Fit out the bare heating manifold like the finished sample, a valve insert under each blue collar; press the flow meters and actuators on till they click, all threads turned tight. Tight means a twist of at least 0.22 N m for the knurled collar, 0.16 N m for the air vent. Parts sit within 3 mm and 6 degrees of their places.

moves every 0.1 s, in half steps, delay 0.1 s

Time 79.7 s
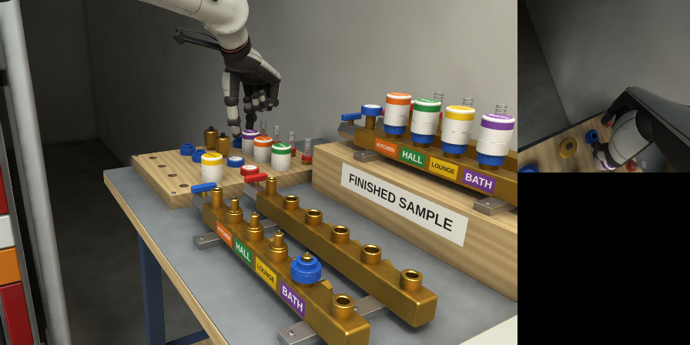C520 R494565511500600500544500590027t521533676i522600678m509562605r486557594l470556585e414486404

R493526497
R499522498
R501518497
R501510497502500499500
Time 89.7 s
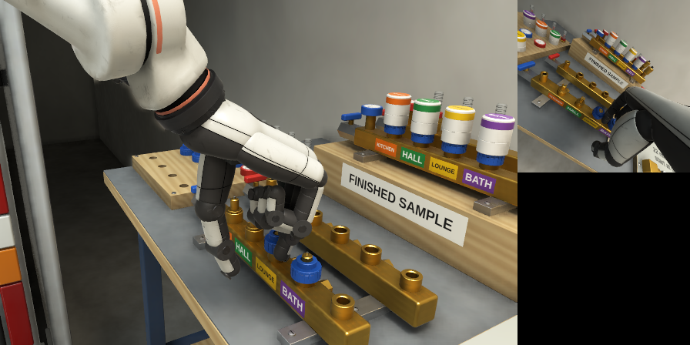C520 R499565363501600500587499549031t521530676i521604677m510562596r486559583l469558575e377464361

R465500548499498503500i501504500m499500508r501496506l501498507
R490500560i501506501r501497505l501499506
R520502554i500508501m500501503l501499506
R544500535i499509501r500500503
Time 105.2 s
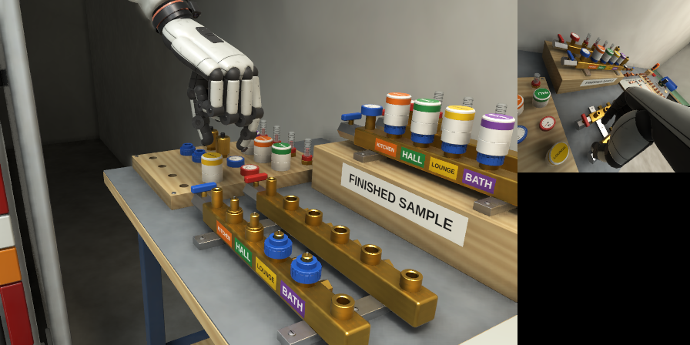C520 R486551440500600499590499457027t521533676i521601678m509561605r486557594l469555585e386466376

R467502600503490501500
R465506601503488501500
R464510600503488501500
R468516598503488501500
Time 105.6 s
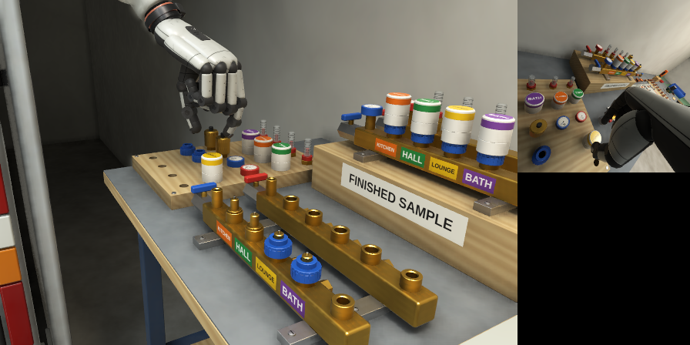C520 R479552460501600499593499464027t521533676i521601678m509561605r486557594l469555585e388468383

R468524595501488502500
R473536581501490502500
R478544564503492501500
R486544539503492501500
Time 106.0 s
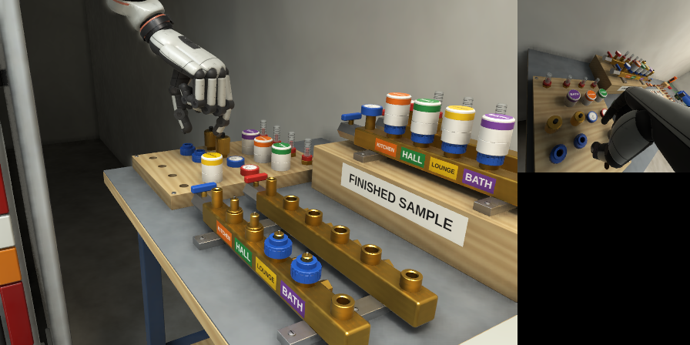C520 R472559480500600498596499471027t521533676i521601678m509561605r486557594l469555585e391473397

R494536519
R498524504
hold
R502500496503498501500
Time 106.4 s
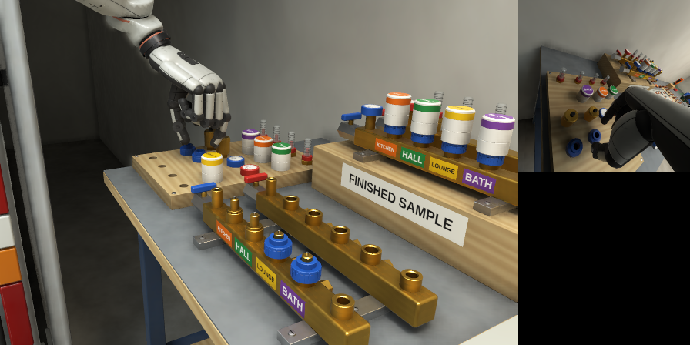C520 R471565483500600499596500473027t521533676i521601678m509561605r486557594l469555585e392474399

R502498496
hold
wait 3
R499496496
hold
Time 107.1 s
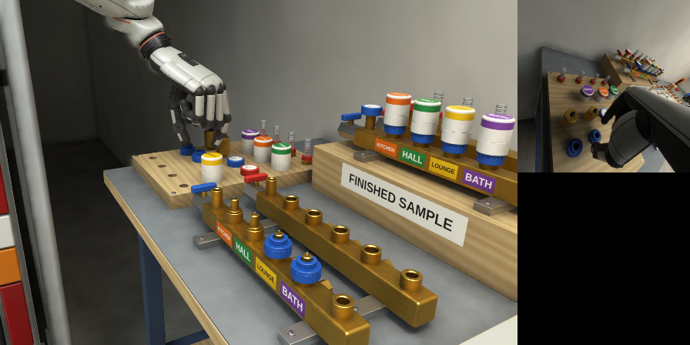C520 R471565483500600500597500474027t521533676i521601678m509561605r486557594l469555585e392474398

hold
R501498497
hold
R501502497
R499516498
R499530498
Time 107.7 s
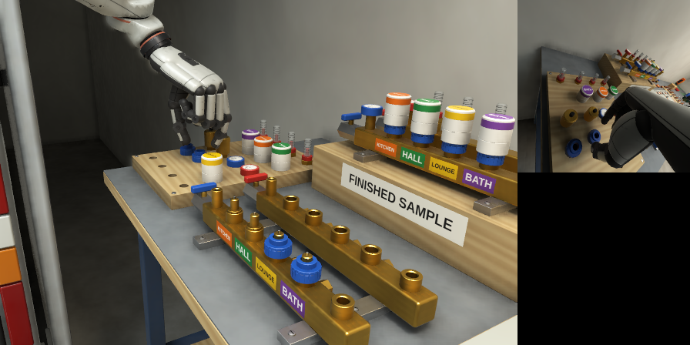C520 R472565483500600500597500474027t521533676i521601678m509561605r486557594l469555585e392474398

R499532498
R498524497
R498512497
hold
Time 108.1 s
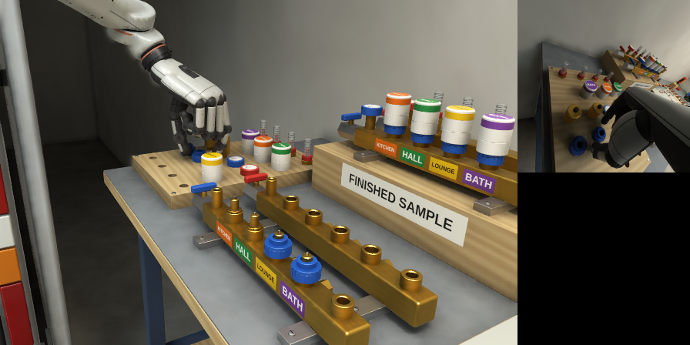C520 R471571483500600500597500474027t521533676i521601678m509561605r486557594l469555585e393475400

hold
R501498497t500503500i500498500
Rt500504500i500496500
Rt500504500
Rt500503500i500496500
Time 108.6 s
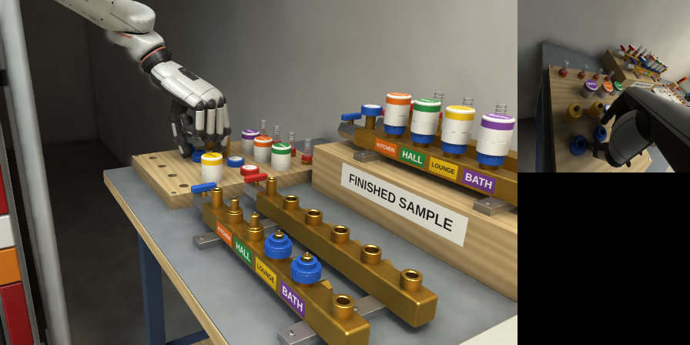C520 R471572483500600500597500474023t521536676i522598678m509561605r486557594l469555585e393475400

Rt500503500i500496500
Rt500503500
Rt500503500i500496500
Rt500503500i500496500
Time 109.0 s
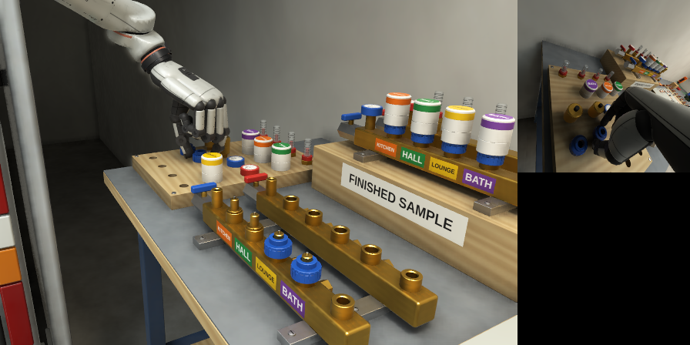C520 R471572483500600500597500474017t522540676i522594678m509561605r486557594l469555585e393475400

Rt500504500i500496500
Rt500503499i500497499r500501499l501500499
Rt501508498i501492498m500500496r500500496l501501497
Rt501514496i501486496r500500496l501501496
Rm500500495r500500496l501501496
Rt501514496i502486496m500500495r500500496l501501496
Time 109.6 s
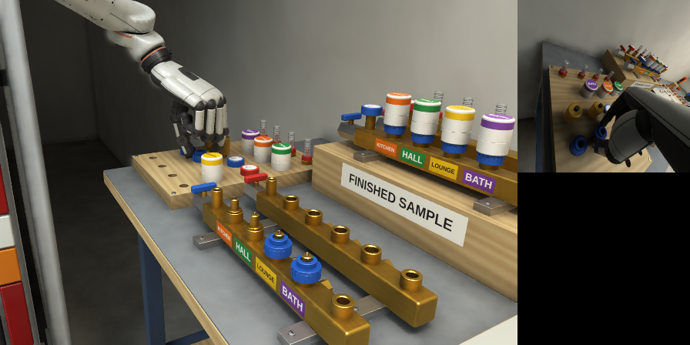C520 R471572483500600500597500474014t522542676i522592678m509562601r486557590l470556581e393475400

Rt501514497r500500496
Rm500500496r499501496l500501497
Rm500500496r499501496l500501497
R501492497
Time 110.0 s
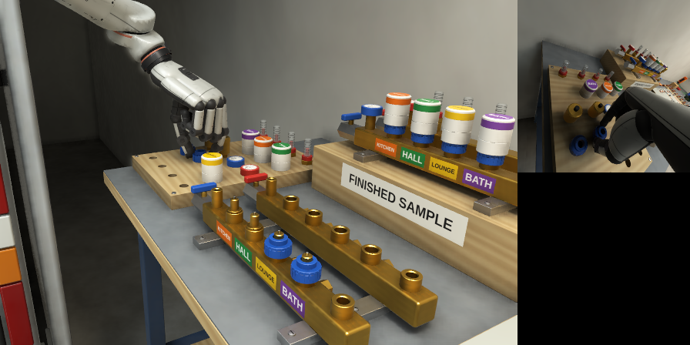C520 R471572483500600500597500474014t522542676i522592678m509562596r486557586l470557577e393475400

R499472496500496500500m500500496r500501496l500501497
R502452489500488500500
R506440474502476499500m500501497r500502497l500501498
R512440458500468500500
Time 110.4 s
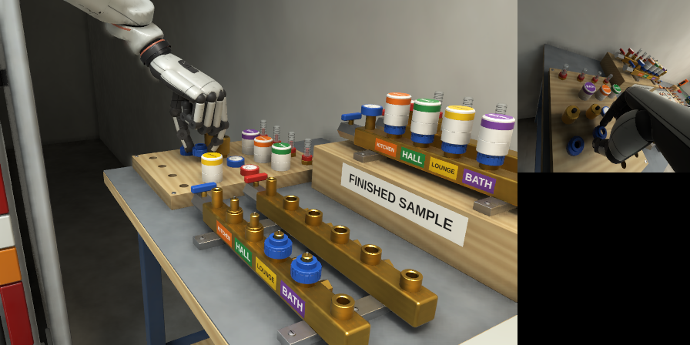C520 R472567482500600500598500478014t522542676i522592678m509562591r486558581l469559574e392473397

R516448443500464500500m500502498r499502499
R518458434501462502500
R521470428501462502500
R522476426502462499500
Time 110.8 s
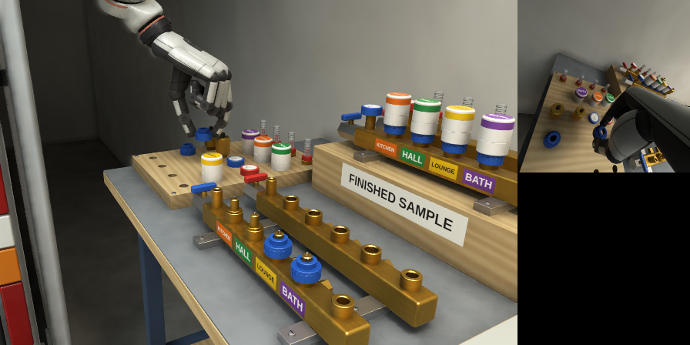C520 R475556472500600500600500504015t522542676i522592678m509564589r486560580l469559573e386467382

R521482425502462499500
R520486423500462500500
R520492426501464502500
R520496430501464502500
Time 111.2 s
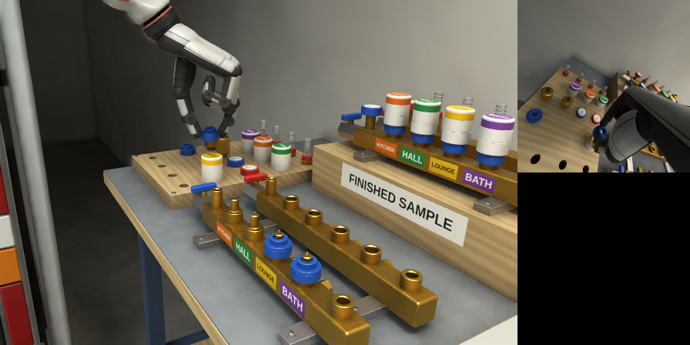C520 R480552456500600500594500533015t522542676i522592678m509564589r485560580l469559573e380464368

R520496433500466500500
R519496436500468500500
R517498437500468500500
R517498437500468500500
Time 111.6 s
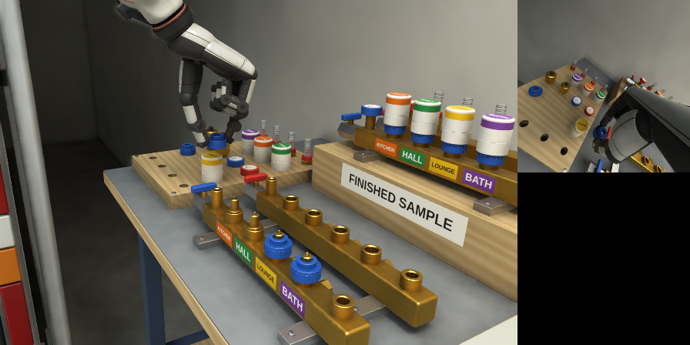C520 R485552440500600500581500558015t522542676i522592678m509564589r485560580l469559573e376464363

R519498436500468500500
R520500433500466500500
R520500430500464500500
R522500426500462500500
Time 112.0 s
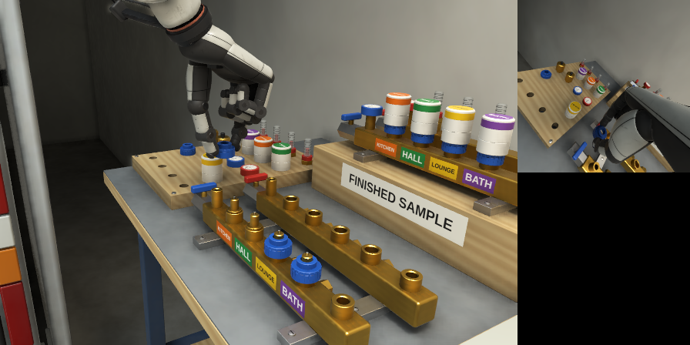C520 R489552428500600500567500574015t522542676i522592678m509564589r485560580l469559573e377464363

R521500425501460502500
R523502424499460503500
R523502424498462501500
R523504424498462501500
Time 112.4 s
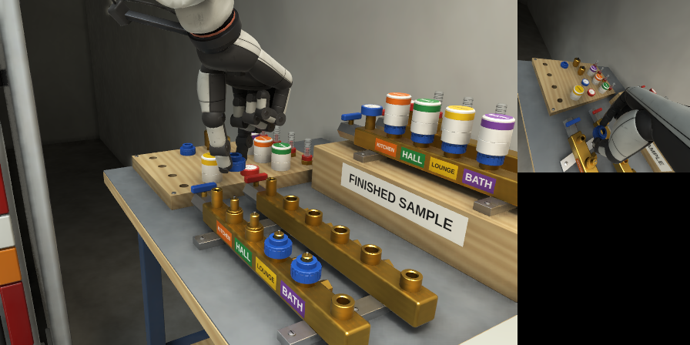C520 R494552412501600501543499590015t522542676i522592678m509564589r485560580l469559573e384465363

R521506425498462501500
R521508428497462502500
R518510432497464502500
R516516445498472504500
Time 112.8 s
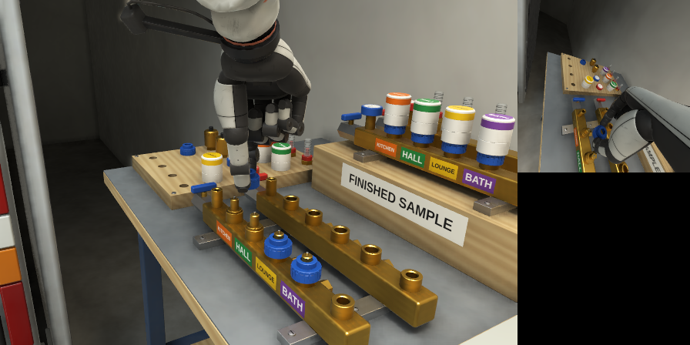C520 R499553394502600501513499599015t522542676i522592678m509564589r485560580l469559573e400468361

R509518464498482504500
R503512483497490502500
hold
R497498499
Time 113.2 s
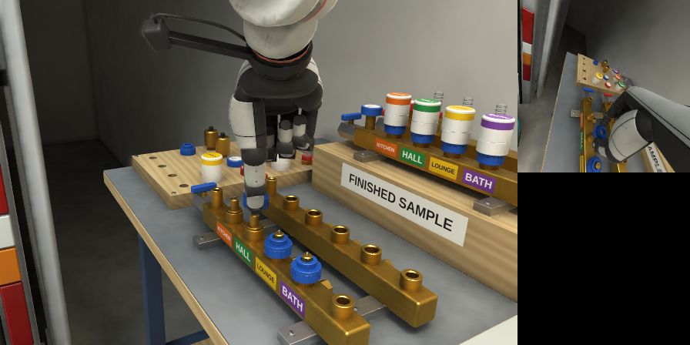C520 R501556387500600501501499600015t522542676i522592678m509564589r485560580l469559573e406470360

hold
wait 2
R498500501
R497502502
hold
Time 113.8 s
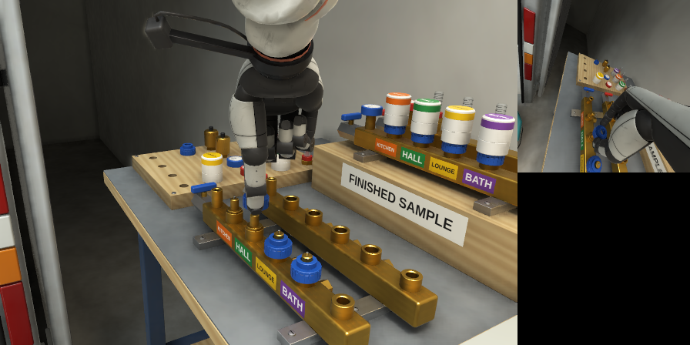C520 R501556387500600500501500600015t522542676i522592678m509564589r485560580l469559573e406470360

hold
hold
R497506499
R498516501
R498520501
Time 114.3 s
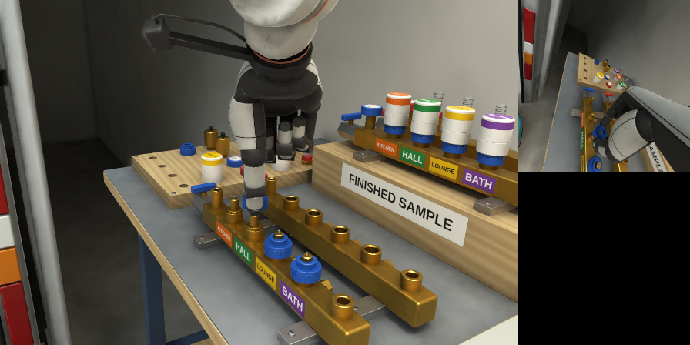C520 R501557388500600500501500600015t522542676i522592678m509564589r485560580l469559573e406470360

R498520501
R497520499
R497520499
R499516498
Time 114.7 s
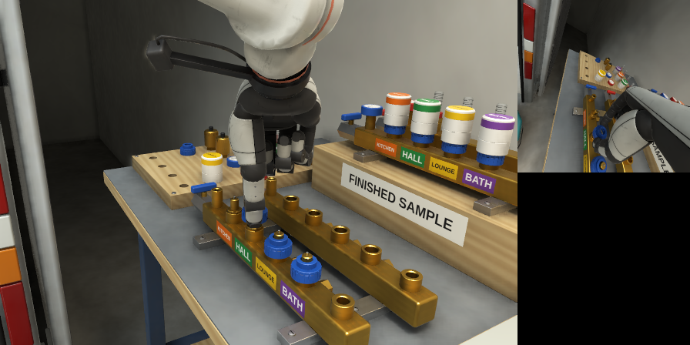C520 R501561388500600500501500600015t522542676i522592678m509564589r485560580l469559573e407471360

R500512500500504500500
R498508501500528500500
R498502501501554497500
R497500499501568497500
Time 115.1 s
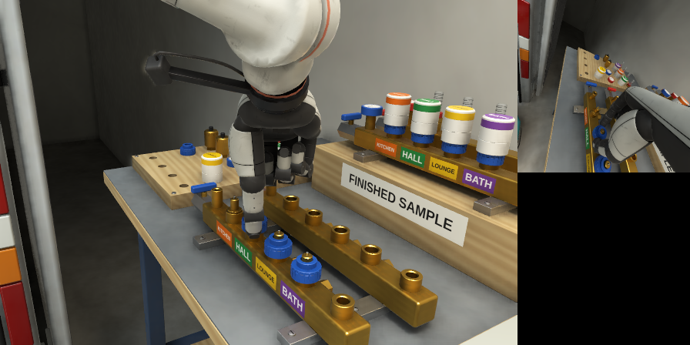C520 R501564388499600500515500599015t521541676i522591677m509564589r485560580l469559573e402469360

R497500499499570498500
R498500501499570498500
R498500501499570498500
R498500501499564498500
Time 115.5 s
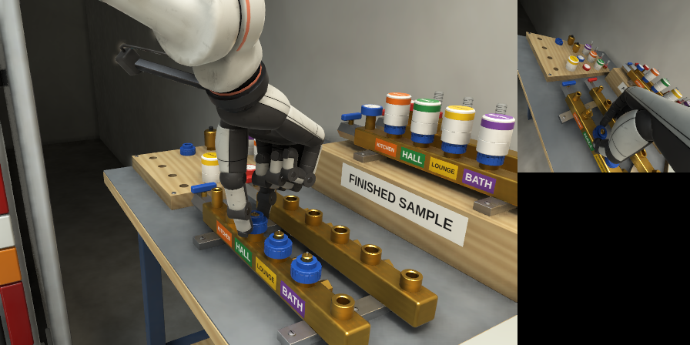C520 R501564388499600500557500582015t521541676i522591677m509564589r485560580l469559573e390466361

R497502502498558497500
R497502502498544497500
R498500501499522498500
R498500501499506498500t504515496i501488497r500501499l500500499
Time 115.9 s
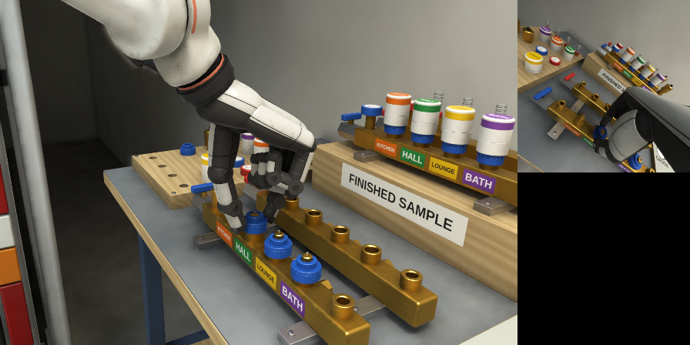C520 R501564388500600500585500552015t520541676i522591677m509564589r485560580l469559573e379464362

hold
hold
Rt502508498i501493498
Rt500501500i501499500l500500501
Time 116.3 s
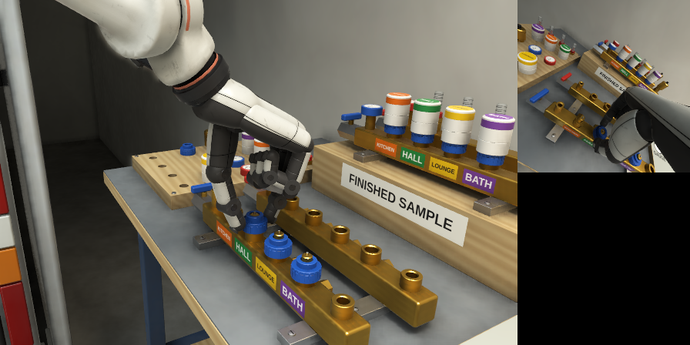C520 R501564388501600500587500550016t521541676i522592678m509564589r486561579l468559572e378464362

R497502499t500499500i501501500
Rt500498500i500501500
Rt500498500i500501500
Rt500497500i500502500l501500500
Rt500492500i500508500m500499505r500499502l501500502
Rt501489500i500512500m500499508r500497509l502496505
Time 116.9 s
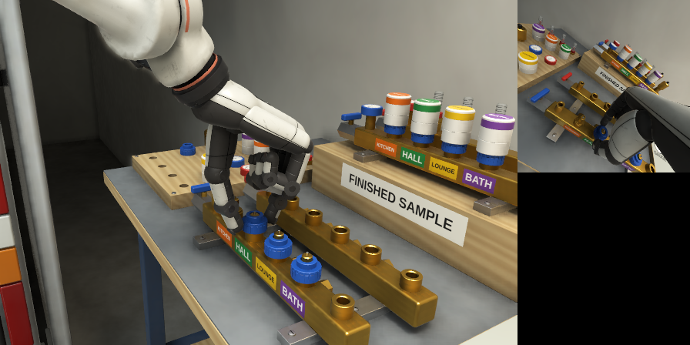C520 R501565388500600500587500550020t520538676i522595678m509564589r486561579l468559573e378464362

Rt501492500i500508500m500499508r500499507l502495506
Rm500500508r500499504l501498507
R500498500i499500500m500499508r500500503
Rl500501504
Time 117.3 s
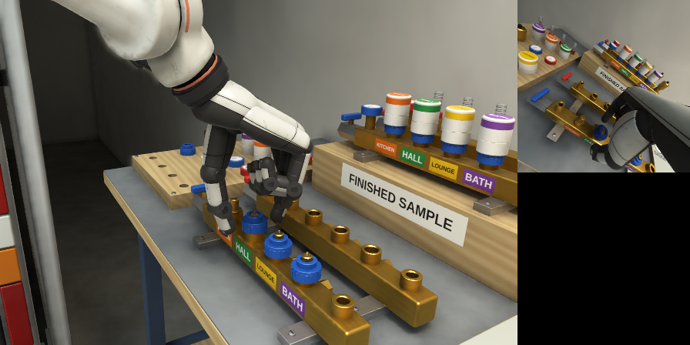C520 R501565388500600500587500550034t521528676i522605678m509563600r486559587l469555580e378464362

R496498498m500499503r500500503
R491500494r500500503l501500502
R485502479m500500501r500500503
R485502454r500499502
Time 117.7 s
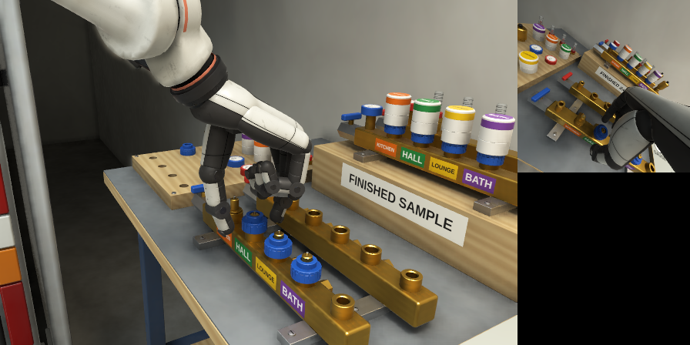C520 R500565387500600500587500550034t521528676i521606678m509561605r486558591l469556584e377464362

R479500441r500499502
R464500452i500497500
R451500478i501494500
R442500508
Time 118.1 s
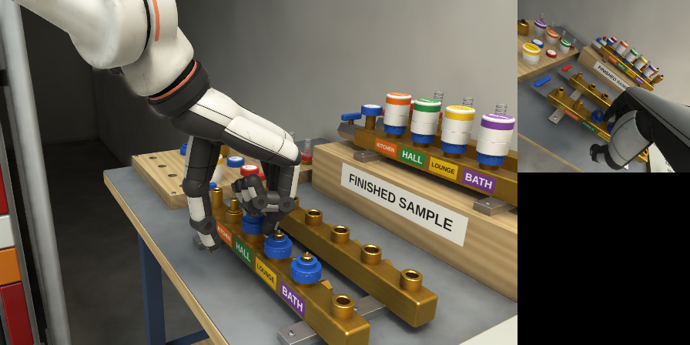C520 R496565377501600500587499550036t521528676i520610678m509562605r486557593l470556584e373464362

R451500534i502495500
R474500557i502498500
R504500558
R532502546i500503500
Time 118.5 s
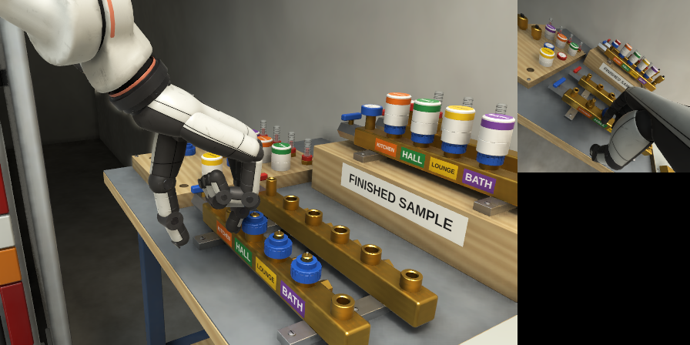C520 R486565384501600500587499549032t521528677i522601678m509562605r486557594l470556584e364464361

R546500522i500503500
R553500493i499506500
R545498467i498506500
R528498442i497503500
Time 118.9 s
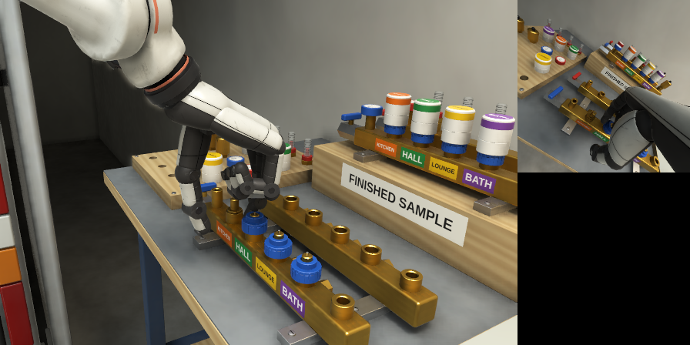C520 R494565388500600500586500550034t521528677i524604678m509562605r486557594l470556584e372464362

R500500440i498497500
R470500453i499494500
R451498478i500493500
R444498507i501493500
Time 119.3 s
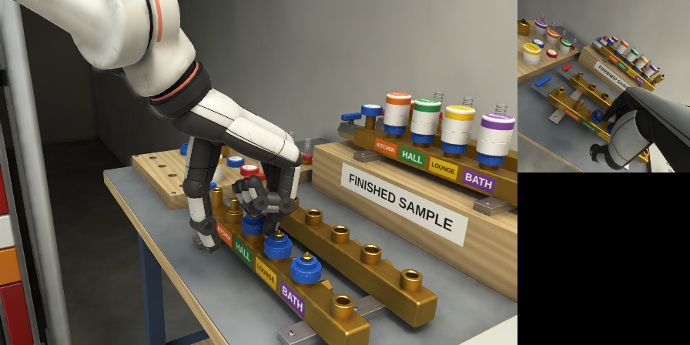C520 R496565377500600500587500550037t521528676i520610678m509562605r486557594l470556584e373464362

R452500533i502494500
R471500556i502497500
R502500559
R532500546i501503500
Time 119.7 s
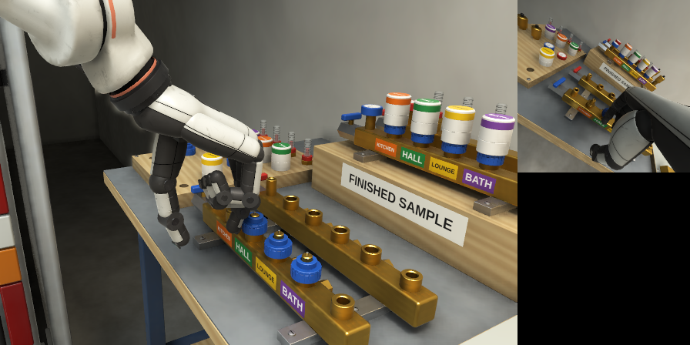C520 R486565384501600500587499549032t521528677i522601678m509562605r486557594l470556584e364464361

R548500520i500503500
R552500491
R543500463i498506500
R525500441
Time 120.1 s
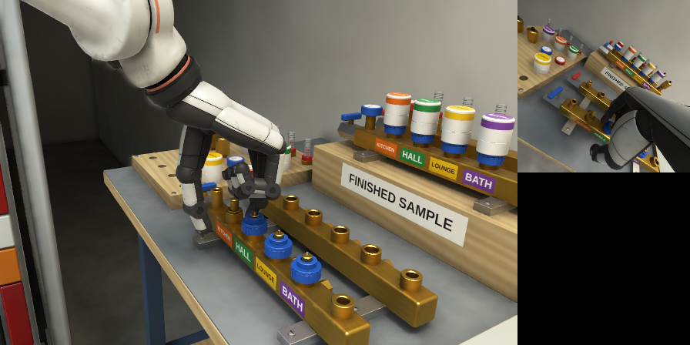C520 R494565389500600500586500550034t521528677i523604678m509562605r486557594l470556584e372464362

R498500441
R471498454i499493500
R451498478i500492500
R443500505i501491500
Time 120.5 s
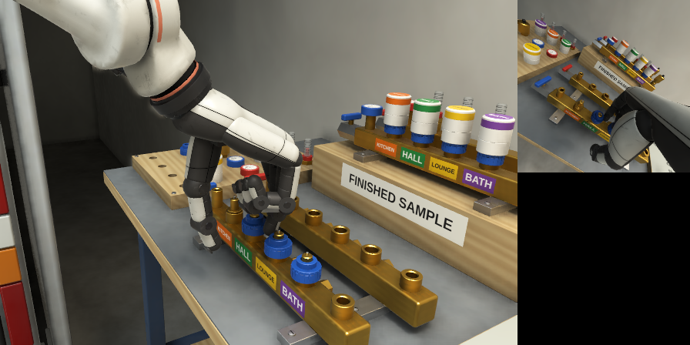C520 R496565378500600500587500550037t521528677i520611678m509562605r486557594l470556584e373464361

R452500533
R471502556i502497500
R502500557i501501500
R531502545i501503500
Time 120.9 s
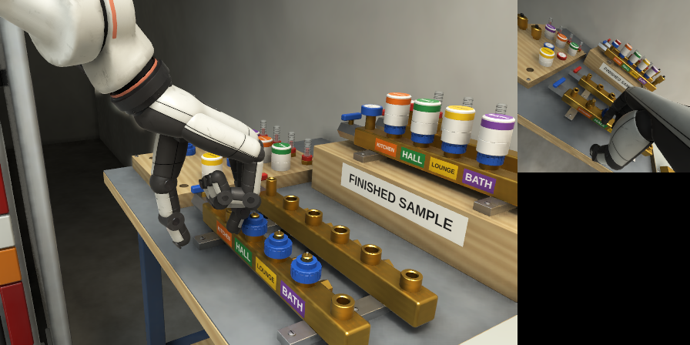C520 R486565384501600500587499549032t521528677i522600678m509562605r486557594l470556584e364464361

R545500520i500504500
R550500492i499506501
R543498475i498507501
R525500476i497504500
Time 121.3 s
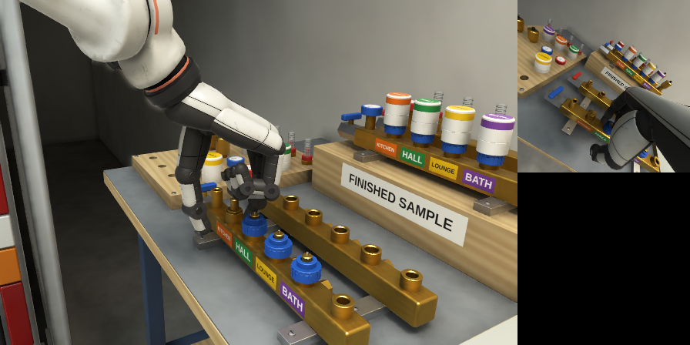C520 R494565389500600500586500550033t521528677i523604678m509562605r486557594l470556584e372464362

R506500488i498499500
R499498496i499498500
Ri500496499
R498498487i500495499
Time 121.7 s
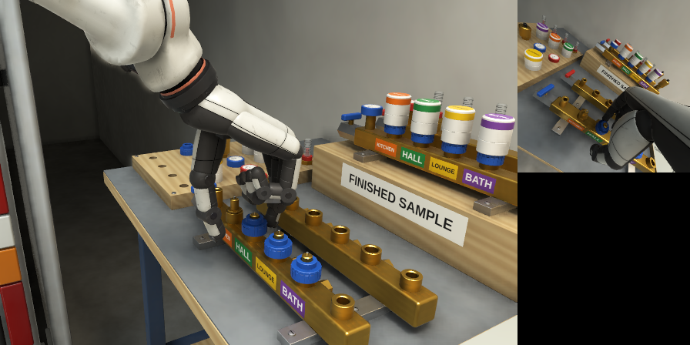C520 R498565386500600500587500550036t521528677i520609679m509562605r486557594l470556584e375464362

R500498464
R490498451i501493500
R469500455
R451500478i502491499
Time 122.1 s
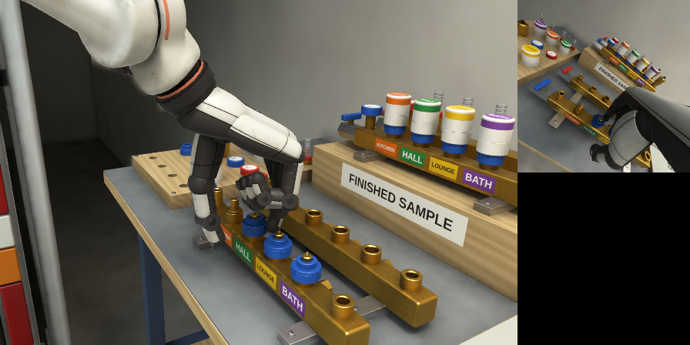C520 R497565380501600500587500550037t521528676i520610678m509562605r486557594l470556584e375464361

R443500505i502492499
R452500533
R474500554
R502500557i500502500
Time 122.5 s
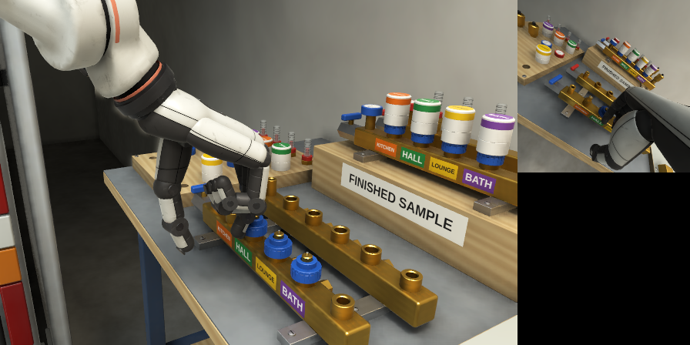C520 R487565381501600500587499549032t521528676i522600677m509562605r486557594l470556584e364464361

R529500543i499504501
R545500520i499504501
R552500491i499505501
R544500462i499506500
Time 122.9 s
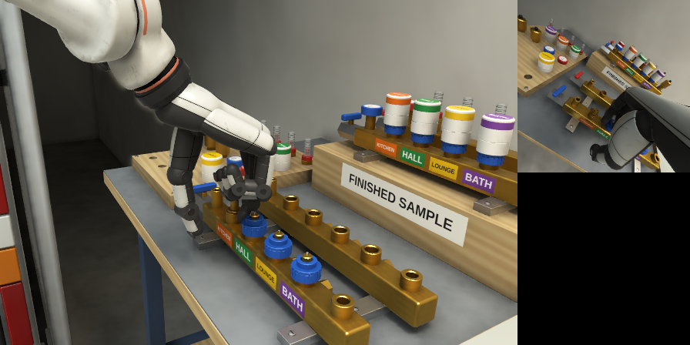C520 R493566389500600500587500550032t521528677i523602678m509562605r486557594l470556584e373464362

R525500441i498502500
R503498444
R490498464i499493499
R483500482i500493499
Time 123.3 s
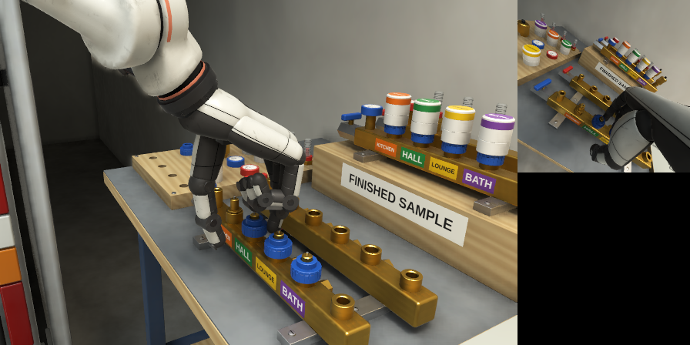C520 R498566380500600500587500550037t521528676i521611679m509562605r486557594l470556584e376464361

R480500489i501493499
R480498492i501495500
R480498492i501494500
R473500499
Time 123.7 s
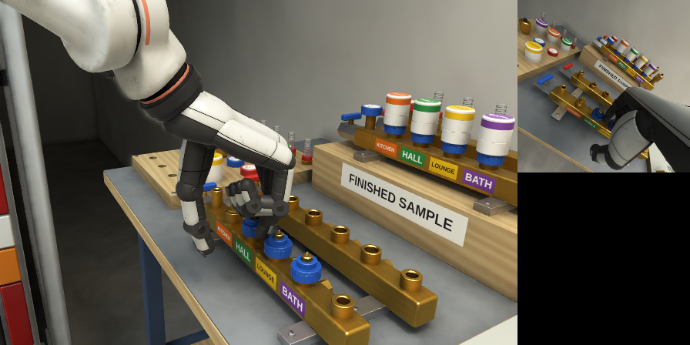C520 R494566377501600500587499549035t521528677i520606678m509562605r486557594l470556584e371464362

R459500514i502496500
R460500537
R477500562i501500500
R506502569i500503500
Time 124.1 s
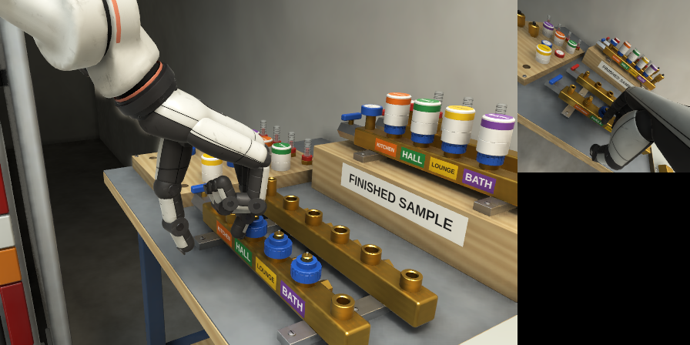C520 R487566381501600500587499549031t521528677i522599678m509562605r486557594l470556584e364464361

R533502552i500504500
R547500519i499503500
R548498482
R535498452
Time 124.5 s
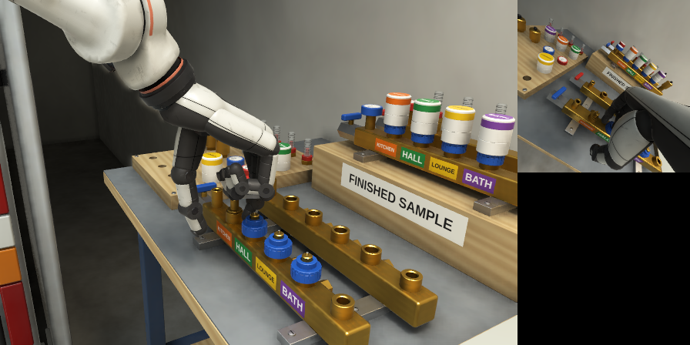C520 R494566389500600499587500550034t521528677i522604678m509562605r486557594l470556584e373464362

R517498430
R493498427
R467500445i501491500
R451500478i501492500
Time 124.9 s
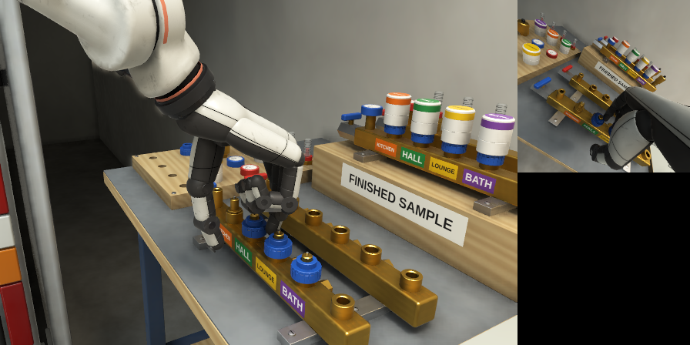C520 R496566377500600500587500550035t521528677i521607678m509562605r486557594l470556584e373464362

R448498516i500499500
R461498546i500501500
R482500568
R508502568i500504500
